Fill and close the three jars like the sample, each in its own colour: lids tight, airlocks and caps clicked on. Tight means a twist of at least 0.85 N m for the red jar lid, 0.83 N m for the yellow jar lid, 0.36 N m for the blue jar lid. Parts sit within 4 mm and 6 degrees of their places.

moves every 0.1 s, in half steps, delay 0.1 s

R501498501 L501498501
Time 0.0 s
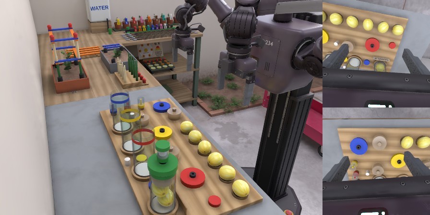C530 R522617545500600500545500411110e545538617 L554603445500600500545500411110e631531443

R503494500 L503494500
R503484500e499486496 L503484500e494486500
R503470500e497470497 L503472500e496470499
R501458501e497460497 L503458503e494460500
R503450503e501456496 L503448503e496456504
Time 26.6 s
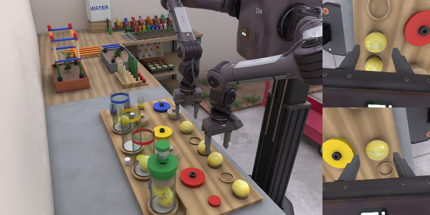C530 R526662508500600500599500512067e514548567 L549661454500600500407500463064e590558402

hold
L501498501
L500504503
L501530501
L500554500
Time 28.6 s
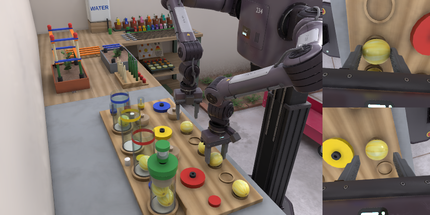C530 R527662508500600500599500512067e514548566 L549674454500600500407500463056e586563404

hold
hold
L500498503499500501497
hold
L501498501500500500500
hold
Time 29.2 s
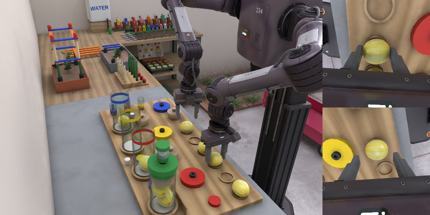C530 R526662508500600500599500512067e514548566 L549674454500600500407500463054e586563404

hold
L496478501
L490458501
L482448501
L475446500
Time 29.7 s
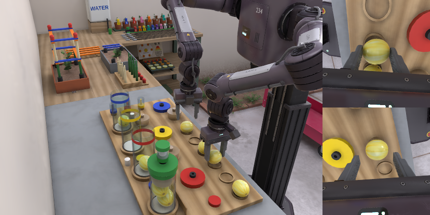C530 R526662508500600500599500512067e514548566 L547669454500600500407500463054e586561404

L465434498
L455420497
L443408497e480458511
L435402497e472440520
Re501496496 L428402495e463420531
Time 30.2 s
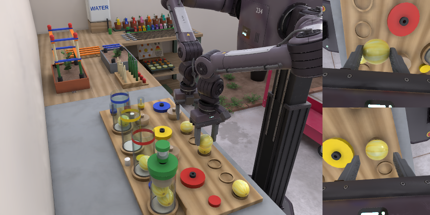C530 R526662508500600500599500512067e514548567 L536650452500600500407500463054e585553405

L424406494e460428537
L415416494e456432546
L405430492e449446553
L394446490e439468561
L390468485e430490566
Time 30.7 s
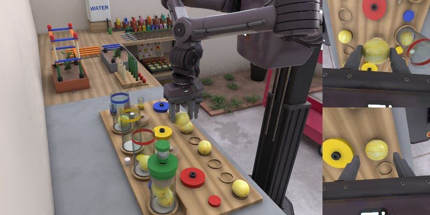C530 R527662508500600500599500512067e514547566 L513626450500600500407500463054e574534415

L391494478e428506572
L398512474
L425518476
L455516483
L482510490
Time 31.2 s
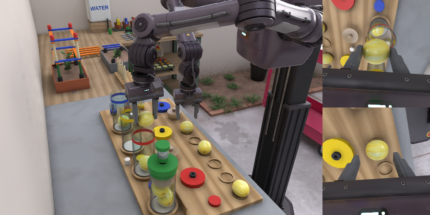C530 R526662508500600500599500512067e514547566 L485624445501600500407501463054e557535433

hold
L504500501
hold
hold
hold
